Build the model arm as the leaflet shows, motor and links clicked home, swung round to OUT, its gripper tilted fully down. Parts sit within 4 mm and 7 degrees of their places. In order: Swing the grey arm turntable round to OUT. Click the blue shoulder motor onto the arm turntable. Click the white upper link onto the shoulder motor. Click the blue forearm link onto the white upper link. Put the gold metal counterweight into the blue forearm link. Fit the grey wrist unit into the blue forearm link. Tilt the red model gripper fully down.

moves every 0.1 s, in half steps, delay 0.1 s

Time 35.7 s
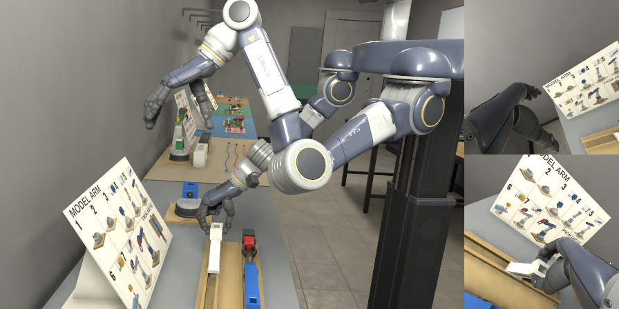C514 R499611476500600500400500501028t515523624i524566625m507566625r490540566l479539559e544579550 L480532433500600500599500511096t515512623i521394624m504394625r487393622l472396602e538545408

R501496503t503530490i498487496m499485494r500500497l501500497
R501488503r500500497
R502474501t502528491l501501498
R502462501i499486496r500500497l500500498
R502456501r500500497l500500498e478484495
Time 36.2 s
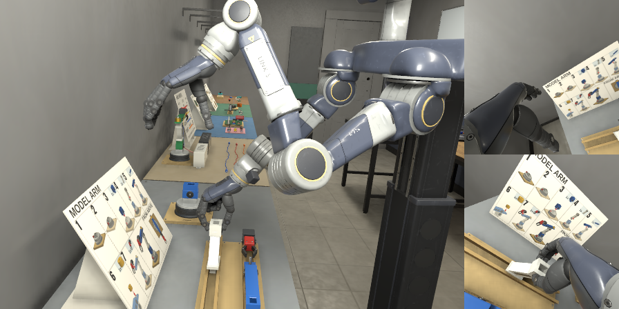C514 R499606476500600500400500501026t515525624i523566625m506566625r490540561l479540555e543578550 L480532433500600500599500511096t515512623i521394624m504394625r487393622l472396602e538545408

R502456501e476482494
R504468502r500501497l500501498
hold
hold
Rr500501499l500501498
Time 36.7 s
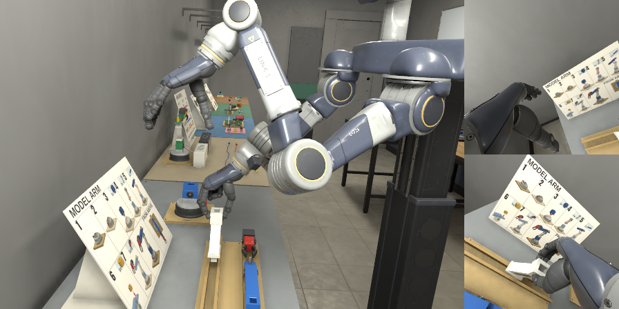C514 R499599476500600500400500501026t515525624i524566625m506566625r490541557l478541552e540576549 L480532433500600500599500511096t515512623i521394624m504394625r487393622l472396602e538545408

hold
R497496512500496500500
R492490529500486500500r500501499
R485484550500476500500
R479480565500468500500
R475478572498464499500e523500573
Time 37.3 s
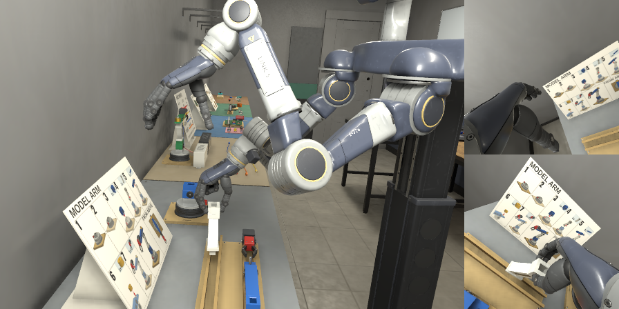C514 R495597486500600500401500484026t515525624i524566625m506566625r490542556l478542551e543577559 L480532433500600500599500511096t515512623i521394624m504394625r487393622l472396602e538545408

R475476574498464499500e523496573
R475476574500464500500e524494567
R475478572500464500500e522490560
R475478572500464500500e518486555
R477478573500464500500e513482551
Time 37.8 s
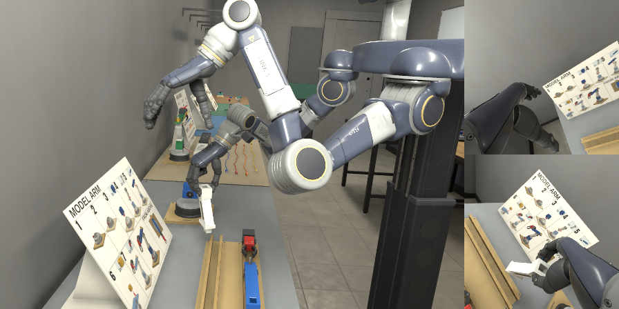C514 R487591505501600500412500452026t515525624i524566625m506566625r490542556l478542551e549575577 L480532433500600500599500511096t515512623i521394624m504394625r487393622l472396602e538545408

R475476574500464500500e508478547
R475476574500464500500e503474543
R475478572500464500500e499470539
R475478572500464500500
R475478572501464498500
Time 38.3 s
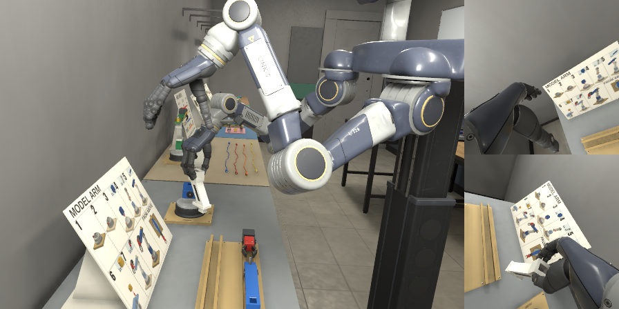C514 R480585525501600500434500425026t515525624i524566625m506566625r490542556l478542551e550568588 L480532433500600500599500511096t515512623i521394624m504394625r487393622l472396602e538545408

R476478570499464497500
R476478570498464499500
R475478572500464500500
R477476573500464500500
R476476570500462500500
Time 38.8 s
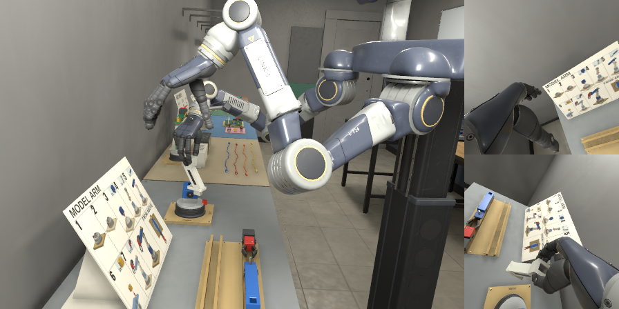C514 R472579545502600500462500407026t515525624i524566625m506566625r490542556l478542551e545558593 L480532433500600500599500511096t515512623i521394624m504394625r487393622l472396602e538545408

R476482570502462501500
R476488570502464501500e462442503
R479496565500468500500e463446499
R482504557500472500500
R485512544500476500500
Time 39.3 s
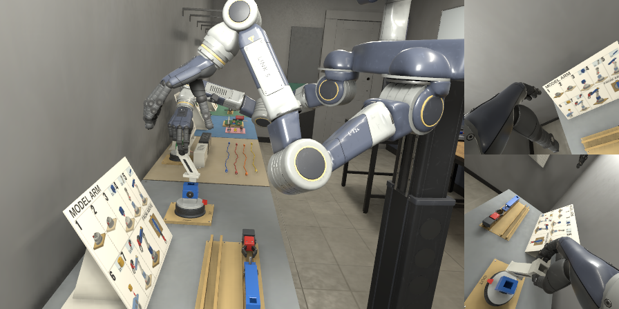C514 R466577562502600500491500400026t515525624i524566625m506566625r490542556l478542551e538547594 L480532433500600500599500511096t515512623i521394624m504394625r487393622l472396602e538545408

R492516529502482501500
R497514516502490501500
R501506507
hold
hold
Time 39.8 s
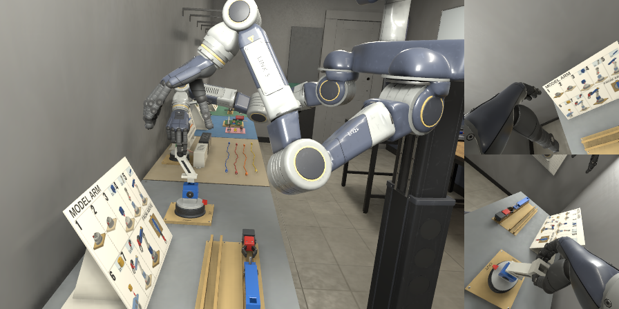C514 R464580568502600500502500400026t515525624i524566625m506566625r490542556l478542551e533542592 L480532433500600500599500511096t515512623i521394624m504394625r487393622l472396602e538545408

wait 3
R503498497
hold
R503498497
hold
hold
R503502497
R503506499
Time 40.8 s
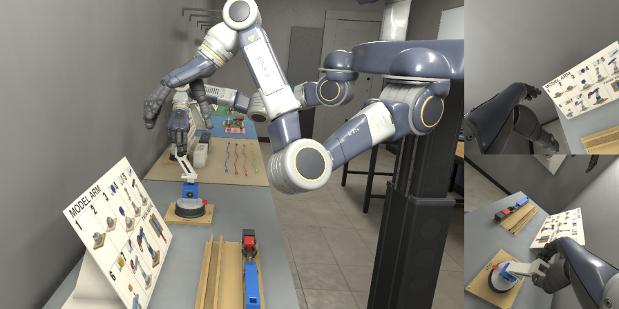C514 R464580568502600500502500400026t515525624i524566625m506566625r490542556l478542551e533542592 L480532433500600500599500511096t515512623i521394624m504394625r487393622l472396602e538545408

R503506499
R503504499
R503504497
R503508497
R503508499i497486495r499501500
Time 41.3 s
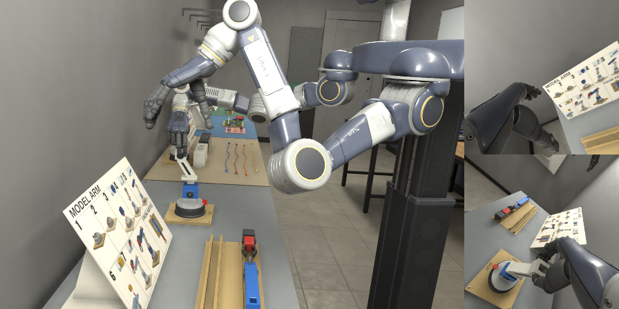C514 R464582568502600500502500400026t515525624i524566625m506566625r490542556l478542551e533543592 L480532433500600500599500511096t515512623i521394624m504394625r487393622l472396602e538545408

R503508499499500502500
hold
hold
hold
hold
R503502499
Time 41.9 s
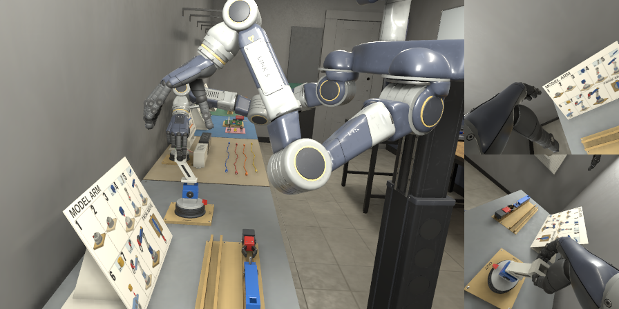C514 R464584568501600500502500400026t515525624i523566625m506566625r489543556l478542551e533544591 L480532433500600500599500511096t515512623i521394624m504394625r487393622l472396602e538545408

R503508499
R503510499
R503510499
R503508497
R503506497
